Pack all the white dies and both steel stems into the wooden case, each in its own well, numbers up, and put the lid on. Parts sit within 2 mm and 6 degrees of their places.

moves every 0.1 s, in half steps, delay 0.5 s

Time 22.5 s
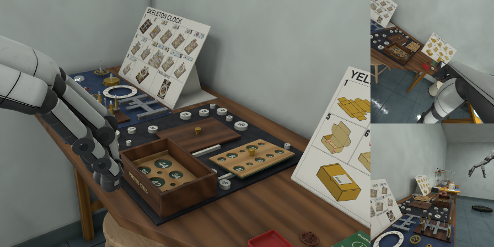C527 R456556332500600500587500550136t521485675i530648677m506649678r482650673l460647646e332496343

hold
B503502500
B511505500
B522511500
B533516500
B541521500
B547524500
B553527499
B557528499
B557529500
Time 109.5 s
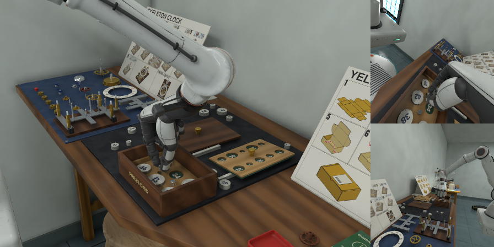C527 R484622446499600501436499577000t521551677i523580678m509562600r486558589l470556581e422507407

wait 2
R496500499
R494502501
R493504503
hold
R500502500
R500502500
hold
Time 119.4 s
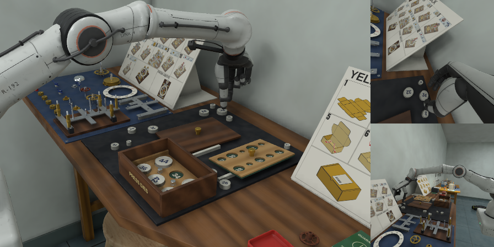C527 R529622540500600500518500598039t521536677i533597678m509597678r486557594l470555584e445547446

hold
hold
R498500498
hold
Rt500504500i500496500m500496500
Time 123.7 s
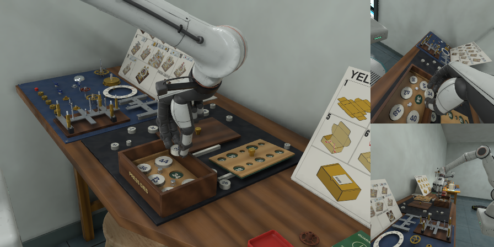C527 R494612446501600502452499588027t522542677i534591678m509591678r486559584l469558576e420506406

Rr500500501l501500501
hold
Ri500499500
hold
hold
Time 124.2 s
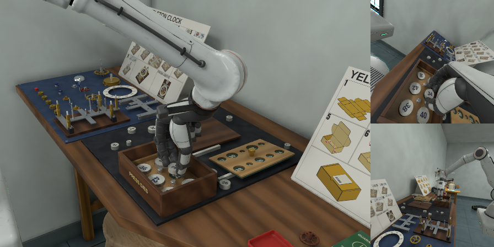C527 R493621444500600501450499587027t522542677i534591678m509591678r486559584l469558576e424508405

hold
hold
R498500500
hold
hold
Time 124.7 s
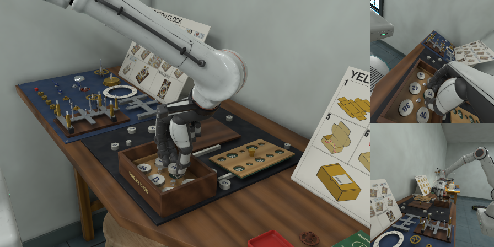C527 R493621444500600500450499587027t522542676i533591678m509591678r486559585l470558577e424508405

hold
R500506502
R502512502
R502512502
R500508500
hold
R498500498
hold
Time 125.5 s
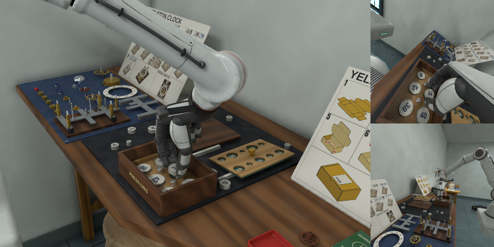C527 R493622445500600500450499587027t522542676i533591678m509591678r486559585l470558577e425509406

hold
hold
R498500500t500502499m500498499
Rt500499500i500499500m500499500
Ri500501500m500501500
Rt500499500i500502500m500502500
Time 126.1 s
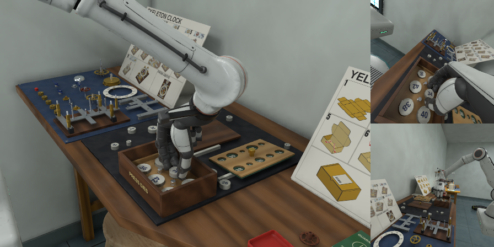C527 R493624445500600500450499587027t522542676i533591678m509591678r486559585l470558577e426509406

Rt500498500i500503500m500503500
Ri500503500m500504500r500500501l500500501
Rt500498500m500503500r500498504l500499502
Rr500498506l500499502
Rr500498505l500500502
Rr500500503l500500502
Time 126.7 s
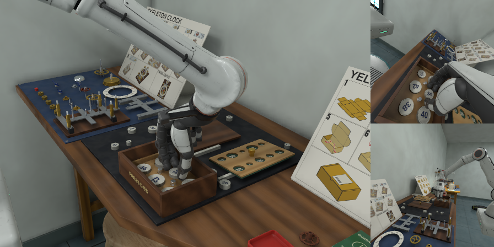C527 R493625445500600500450499587030t522541676i533592678m509592678r486559585l470558577e426509406

R498486500r500500503l501500502
R498468500l501500502
R505446503l501500502
R518426510l500500502
R538430521l500499502
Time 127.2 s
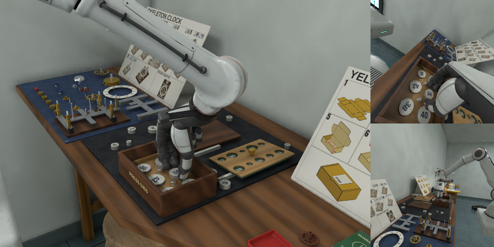C527 R493625445500600500450499587035t521539676i533595678m509596678r486557591l469557580e426509406

R562448536
R571474542l501499501
R560490536
R543498526
R526502514
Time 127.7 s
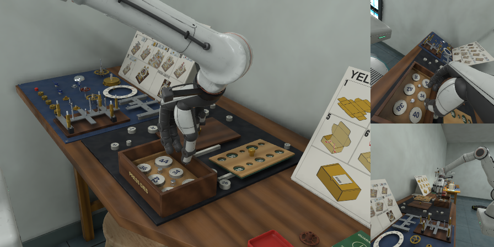C527 R496612447500600501450499587035t521539676i533595678m509596678r486557594l469557583e423508406

R511502505
R504500501
hold
hold
hold
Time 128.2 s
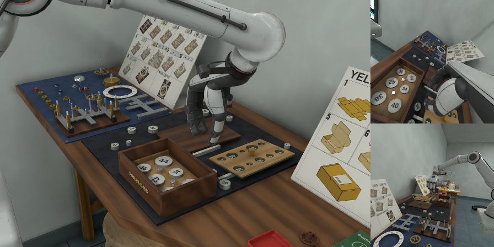C527 R511606455499600500450499587035t521539676i533595678m509596678r486557594l470556584e435516410

hold
R511490505
R528484512498502498500
R554500522495508495500
R575522533493514494500
R587538540493516492500m500499500
R586542537494516490500
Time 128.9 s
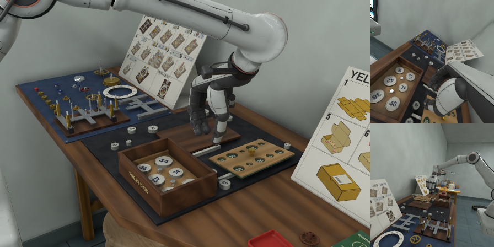C527 R513607456500600500450499587035t521539676i533595678m509596678r486557594l470556584e436517410

R571536530494514490500
R556528525495510493500t500502500i500498500m500497500
R536518514499506494500t500504500i500496500m500494500
R519512506t500504500i500496500
R508504502t500504500i500495500m500496500
